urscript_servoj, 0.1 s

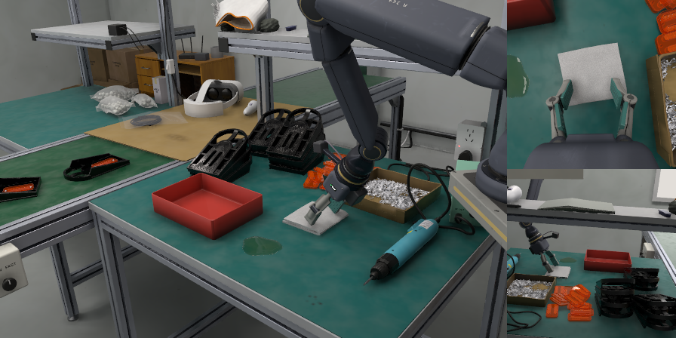R joints -54 66 -28 124 153 46 38, 475 213 778, 43 34 -84, 61 -79 0, 65. Camera -454 371 1275, 92 -1 -38, -3 -100 -5
servoj([-0.9493, 1.1561, -0.4949, 2.1653, 2.6690, 0.8039, 0.6582])
rq_move(83)

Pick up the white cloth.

servoj([-0.9462, 1.1888, -0.4864, 2.1461, 2.6880, 0.8134, 0.6531])
